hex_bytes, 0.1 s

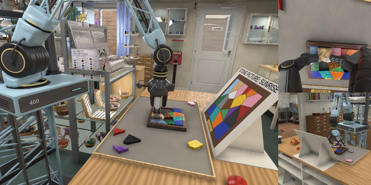R 96 335 732, 0 100 2, 15 -2 99, 30, tips 0 -29 158, 30 114 166, 0 24 160, -30 116 164. Camera 383, 1 30 95, 100 -4 0

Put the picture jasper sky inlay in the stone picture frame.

8058018238008007EFE77800800800800800800800800800800800800
